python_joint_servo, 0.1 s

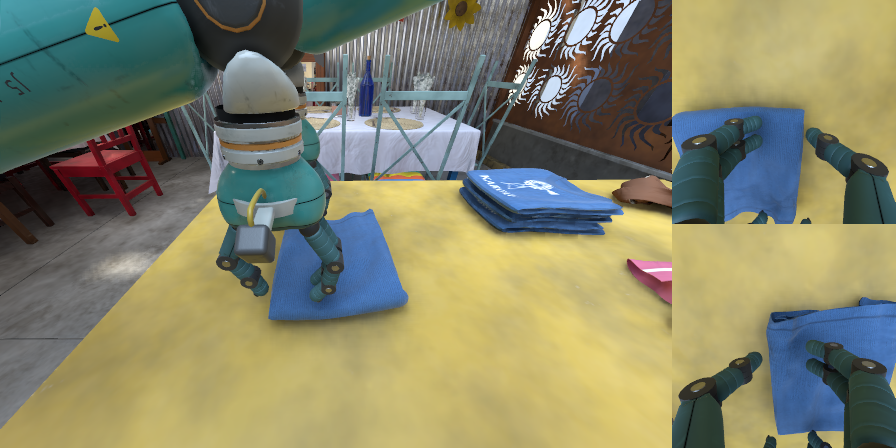R joints 95 10 -89 50 -83 75 -37, 519 70 856, 0 1 -100, 7 -100 -1, 47, tips 0 -33 145, 12 32 146, -12 32 147. L joints 58 30 -52 110 -119 107 171, 369 54 854, -1 0 -100, -5 100 0, 47, tips 0 33 145, 12 -32 146, -12 -32 147. Torso joints 484. Base. Head 0 35. Camera 196 0 1057, 82 0 -57, 0 -100 0
right.servo_j([1.662, 0.178, -1.549, 0.866, -1.449, 1.302, -0.638])
right.gripper.move(0.047)
right.move_thumb(0.000, -0.033, 0.145)
right.move_index(0.012, 0.032, 0.146)
right.move_middle(-0.012, 0.032, 0.147)
left.servo_j([1.012, 0.523, -0.915, 1.913, -2.070, 1.859, 2.976])
left.gripper.move(0.047)
left.move_thumb(0.000, 0.033, 0.145)
left.move_index(0.012, -0.032, 0.146)
left.move_middle(-0.012, -0.032, 0.147)
torso.move(0.484)
base.move(0.000, 0.000, 0.000)
head.move(0.000, 0.609)

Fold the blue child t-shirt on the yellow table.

right.servo_j([1.647, 0.184, -1.555, 0.865, -1.455, 1.290, -0.638])
right.gripper.move(0.048)
left.servo_j([1.012, 0.519, -0.929, 1.891, -2.080, 1.840, 2.940])
